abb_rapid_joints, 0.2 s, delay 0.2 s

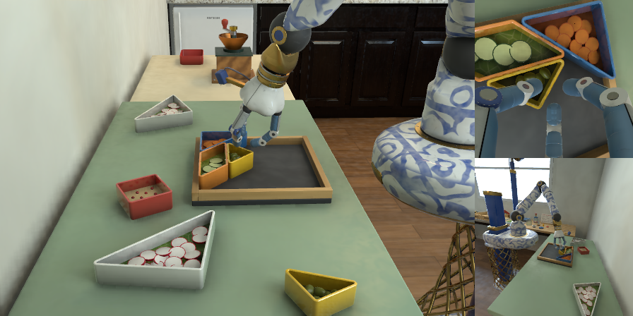R joints -50 37 -59 128 48 19 92, 482 -61 75, 28 -27 -92, -70 -72 0, 27, tips 0 -23 146, 18 10 147, -17 10 146. Torso joints 531. Base. Camera 553 842 459, -5 -90 -43, -100 6 1
MoveAbsJ [-50.5,36.5,-58.5,128.4,48.5,18.8,92.1], vmax, fine, tool0;
g_MoveTo 26.6;
Set_thumb [0.0,-23.2,146.4];
Set_index [17.9,9.8,146.6];
Set_middle [-17.5,10.3,146.1];
Set_torso [530.9];
Set_base [0.0,0.0,0.0];

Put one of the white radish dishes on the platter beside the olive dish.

MoveAbsJ [-48.9,36.3,-53.8,118.2,44.0,26.7,85.6], vmax, fine, tool0;
g_MoveTo 14.8;
Set_thumb [0.0,-19.2,145.5];
Set_index [14.1,8.0,145.0];
Set_middle [-14.0,7.6,144.6];
